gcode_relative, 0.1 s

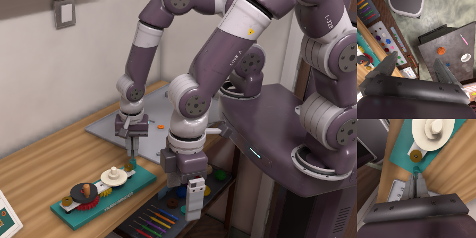R 375 -239 81, -4 -10 -99, 95 -32 0, 9. L 378 169 233, 0 0 -100, 0 100 0, 94. Base. Camera 623 717 743, -33 -81 -48, -93 36 5

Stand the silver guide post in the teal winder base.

T1 G91 G1 X0.1 Y-0.4 Z1.9 A-0.2 B0.1 C-0.1 S19.4
